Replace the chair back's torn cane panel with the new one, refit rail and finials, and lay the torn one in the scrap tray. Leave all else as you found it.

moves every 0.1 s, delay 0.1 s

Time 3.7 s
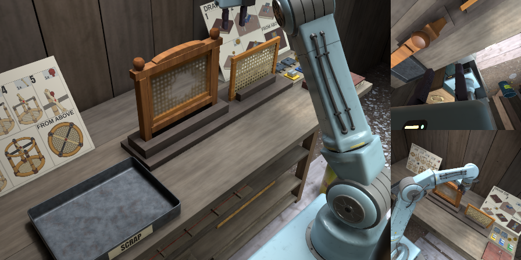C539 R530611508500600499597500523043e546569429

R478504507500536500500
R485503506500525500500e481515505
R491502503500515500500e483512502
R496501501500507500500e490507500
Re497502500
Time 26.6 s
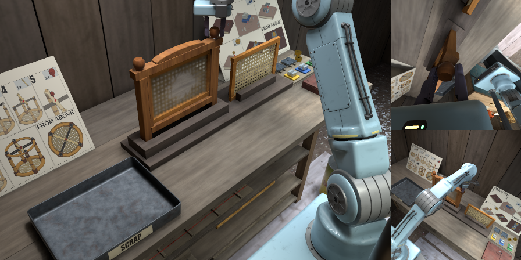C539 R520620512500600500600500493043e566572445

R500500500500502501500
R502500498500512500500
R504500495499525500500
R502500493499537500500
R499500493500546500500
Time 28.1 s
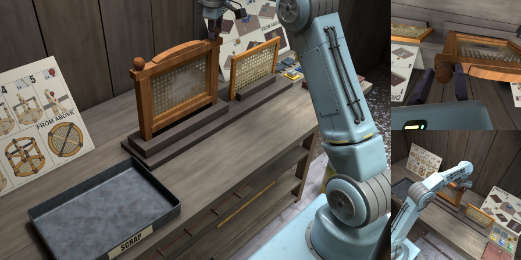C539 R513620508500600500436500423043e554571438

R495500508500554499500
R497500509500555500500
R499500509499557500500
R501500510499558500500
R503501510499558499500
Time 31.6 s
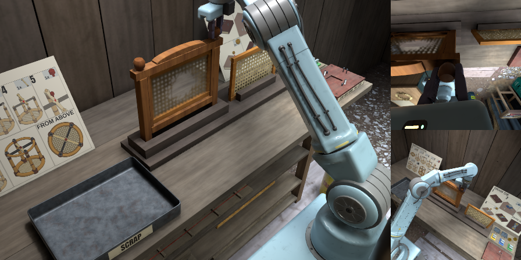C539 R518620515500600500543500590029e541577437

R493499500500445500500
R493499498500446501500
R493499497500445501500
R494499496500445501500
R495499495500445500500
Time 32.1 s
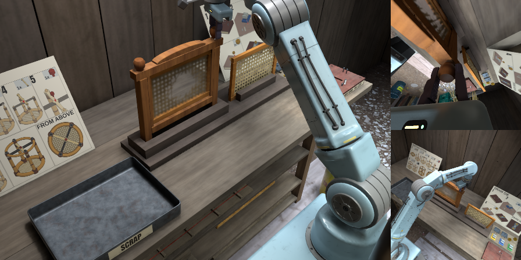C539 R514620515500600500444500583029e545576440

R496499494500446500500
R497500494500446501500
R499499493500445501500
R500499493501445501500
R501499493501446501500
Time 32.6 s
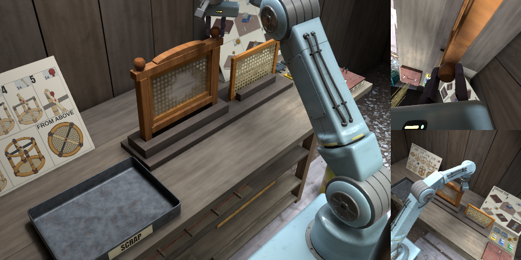C539 R513620512501600500400501494029e550573439

R503499494500446501500
R504499495500446501500
R505499496500447501500
R506499497500447501500
R507499498500447501500
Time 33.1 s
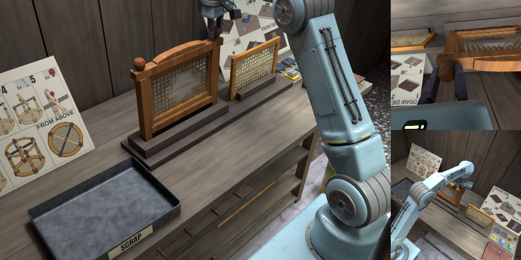C539 R514620509501600500452501412029e556570439

R507499499500448501500
R507499500500448501500
R507499502500448500500
R506499503500449500500
R506499504500449501500
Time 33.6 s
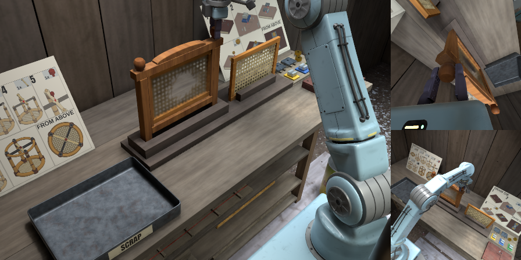C539 R518620509500600500547500412029e562570441

R505499505500450501500
R504500505501450500500
R502498505501455500500
R502493504500468500500
R501492502500481500500
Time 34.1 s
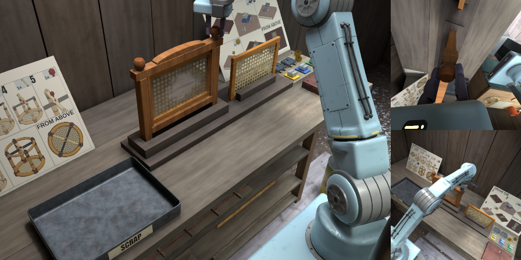C539 R520619511500600501598500480029e566571444

R500495501500491500500
hold
hold
hold
hold
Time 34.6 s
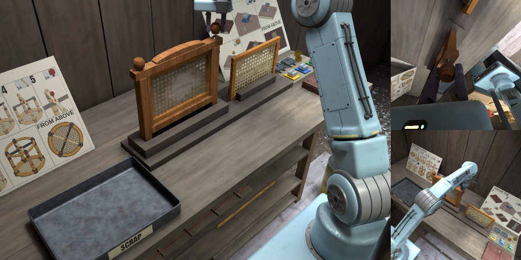C539 R520617512500600500600500492029e566571444

R505500493499508500500
R512499484499517500500
R522497473500529500500
R528498465500539500500
R529504463500545500500
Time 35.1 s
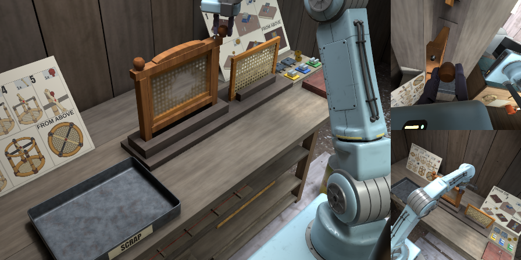C539 R528617501500600500588500453029e572562432

R527511467500547500500
R522520472499548499500
R517527476499547499500
R511534482500545499500
R507541488500544500500e491499493
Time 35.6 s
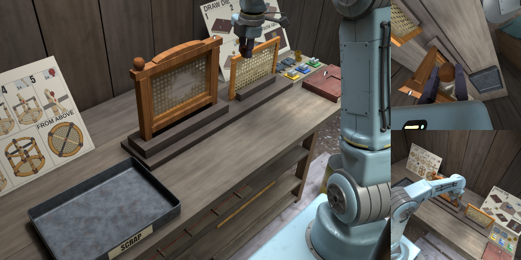C539 R539629486500600500520500402029e575554417

R504545491500544500500e486502500
R502548493500544499500e486505507
R502551494500544499500e485507512
R501553494500544500500
R501553494500545500500
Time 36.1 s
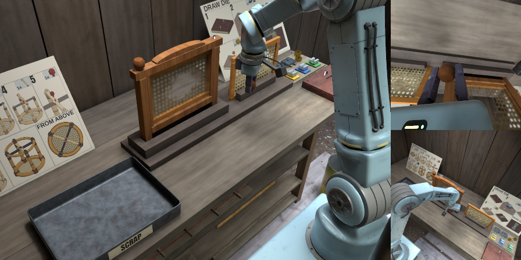C539 R540656482500600500441500419029e567557421

R501555494500548500500
R501556494500549500500
R501553494500545499500
R501546495500539499500
R501535496500529500500
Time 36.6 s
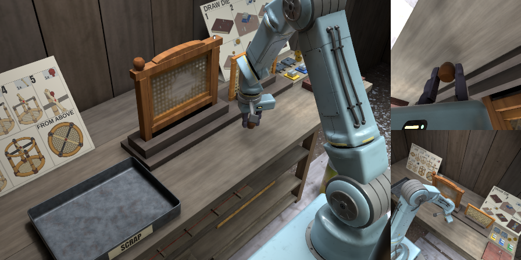C539 R541685479500600500400500491029e554568433

R501524498500517500500
R500516499500508500500
R499512500
R500508500
hold
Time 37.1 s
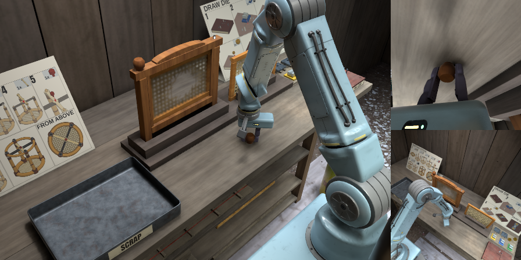C539 R541694478500600500400500507029e550572438

hold
R500502500500500500514
hold
hold
hold
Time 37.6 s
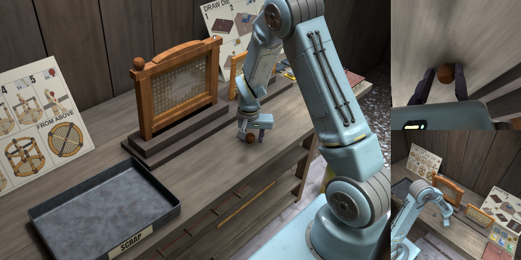C539 R541695478501600500400501508043e550573438

R499497500
R498489500
R496477499500502500500
R490463495500511500500
R484452492500523500500
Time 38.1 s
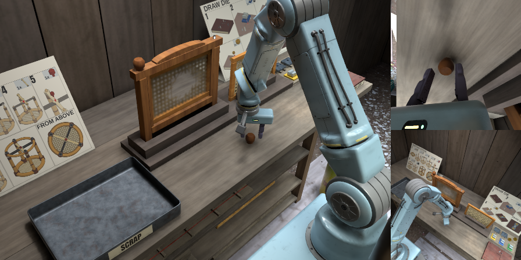C539 R539685477500600500401500515043e550568431

R479448487500534500500
R477448484499541500500
R475447483499544500500
R476448483499545500500
R475447483499546500500
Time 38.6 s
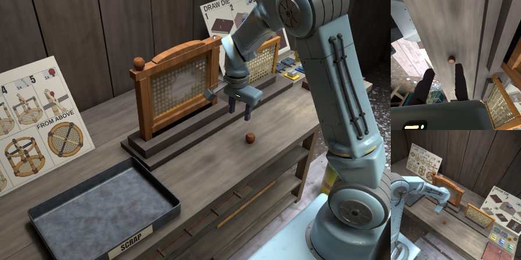C539 R526656470500600500437500578043e550558407

R475447483500546500500
R476448483500545499500
R475448483499544499500
R472449485499546500500
R469450486500549500500
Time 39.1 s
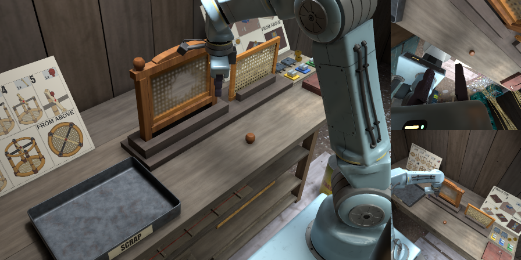C539 R512627461500600500518500598043e554554394

R462457491500552500500
R453467497499554500500
R444480505499555499500
R440491511500554499500
R444501515500547499500e437543512
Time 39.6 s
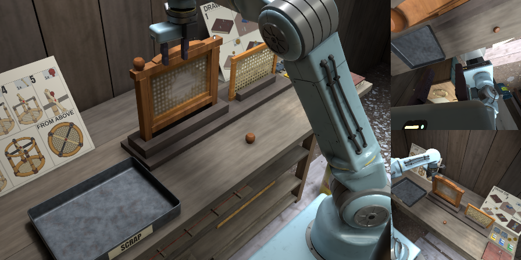C539 R486611461500600500593500538043e533564394

R452505515500538500500e442547513
R465506511500526500500e457540511
R478504507500516500500e472529509
R489503504500508500500e485517505
hold
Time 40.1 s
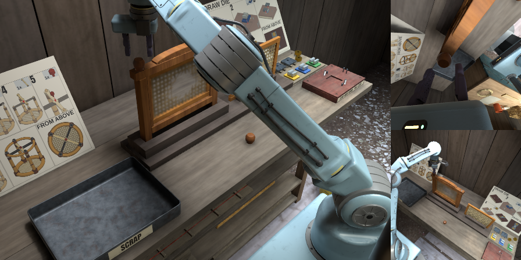C539 R470613466500600500600500494043e513582399

hold
hold
hold
R499506500
R498512501e492508495
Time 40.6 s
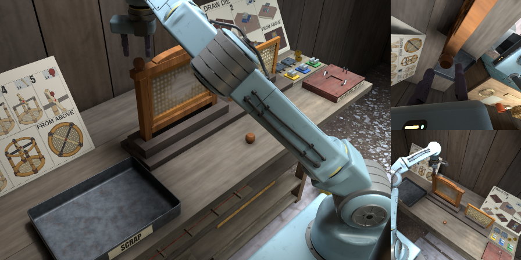C539 R470614466500600500600500493043e512582399

R497516501e488513493
R497517500e487515493
R498514500e490513494
R499509500500500500460e493509496
R500504500500500500460
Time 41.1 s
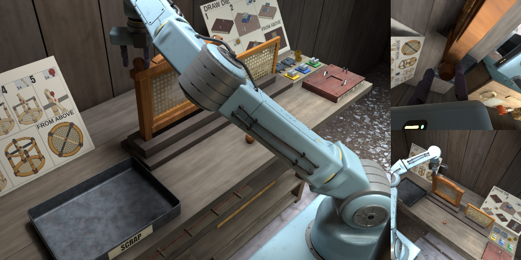C539 R469621466500600500600500494042e506589396

R500501500500500500460
R500500500500500500468
hold
hold
R500500501500498500500
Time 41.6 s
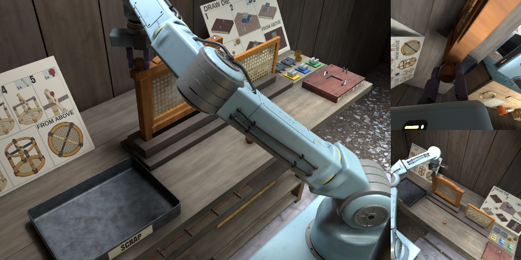C539 R468621466500600500600500494028e506589396

R500500502500487500500e501499502
R500500504500473500500
R499500505501458501500
R498500506501448501500
R496500506500443501500
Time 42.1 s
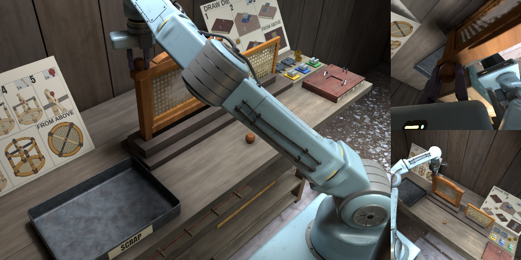C539 R468621468500600500586500550028e510585400

R495500506500443501500
R494500504500443501500
R494500503500442501500
R493500501500443501500
R493499500500442501500
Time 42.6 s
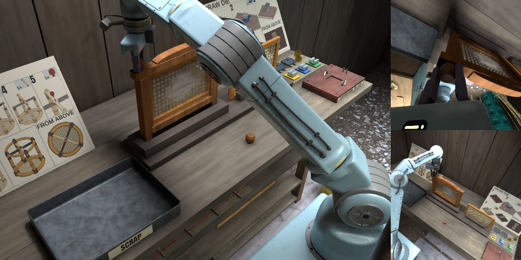C539 R465621470500600500496500600028e516580408

R494499498500442501500
R495499497500442500500
R496499496500443500500
R496500495500442501500e505497504
R498500494500443501500
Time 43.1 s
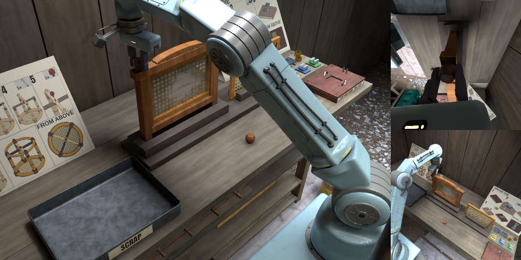C539 R461621468500600500409500542028e520579412

R500500493501442501500
R501499494500442501500
R502499494500443501500
R504500495500444501500
R505500495500445501500
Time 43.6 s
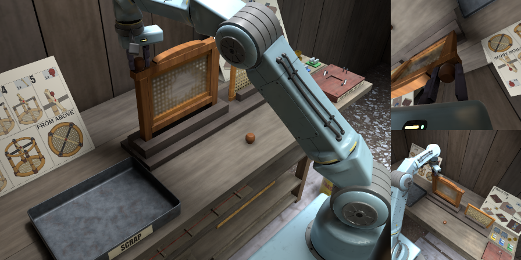C539 R462621464501600500420501440028e525575414

R506499497500445501500
R506500497500445501500
R507499498500447501500
R507499500500447501500
R507499501499448501500
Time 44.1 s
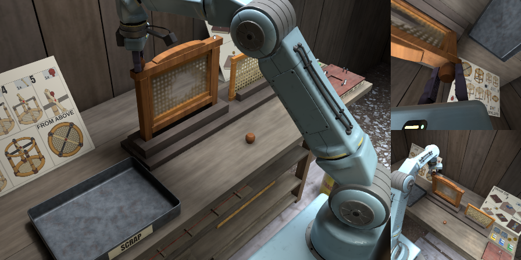C539 R465621463501600501511501401028e532571416

R506499502499448501500
R506499503499448501500
R505500504500448501500
R504499505500448501500
R503499506500449501500
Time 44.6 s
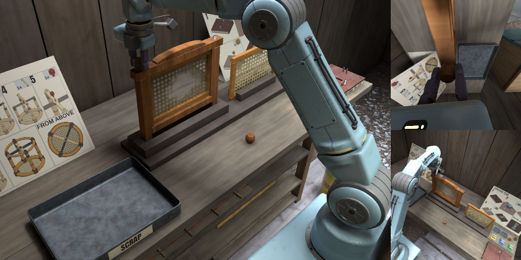C539 R468621465500600500589500454028e537570421

R502499506500451501500
R501499505500461501500
R500500504500474500500
R499500502500486500500
hold
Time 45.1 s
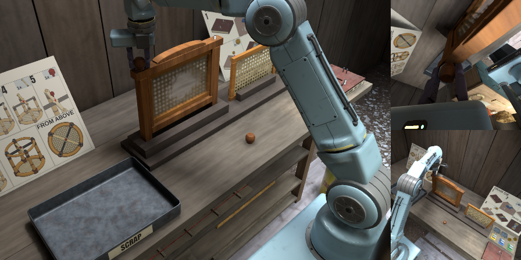C539 R468621467500600500599499514028e538571425

hold
R501499500
hold
R500499500500500501514
hold
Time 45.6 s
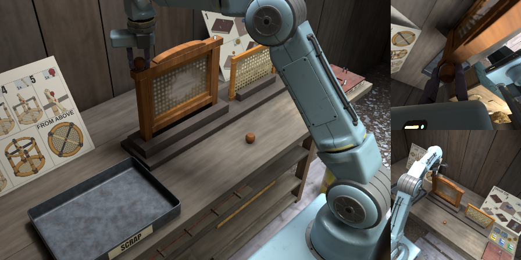C539 R468621467500600500599500515030e538571425

hold
hold
R502500499499506500500
R504500497499519500500
R504500495500532499500e500494488
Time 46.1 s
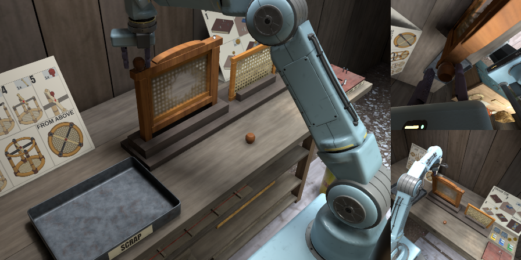C539 R469621467499600500600501502042e539570424

R501500493500542499500e497495486
R498500492500548500500
R496500493500550500500
R494500493500550499500
R493501494500551499500
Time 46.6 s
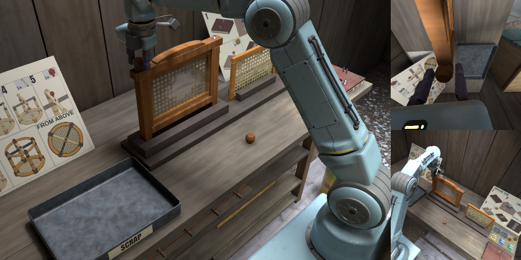C539 R468621463500600500565500424042e536568418

R493501496500551499500
R491500497500552500500
R490500499500553500500
R491500501499554499500
R491500503499555499500
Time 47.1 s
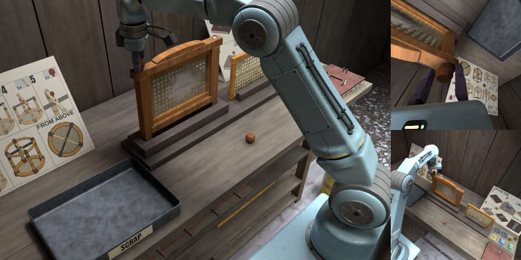C539 R463621462500600500471500404042e530571414

R491500505500555499500
R493500506500556500500
R495501509500558500500
R496501509499558499500
R497500510499558499500
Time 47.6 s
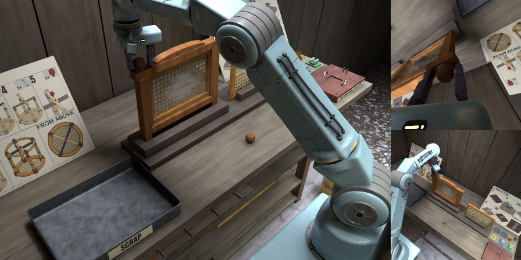C539 R460621466500600500402500479042e523577414

R500500510500558500500e488510497
R503500510500558500500
R504500508500557499500
R506501508499557499500
R507501506499558500500
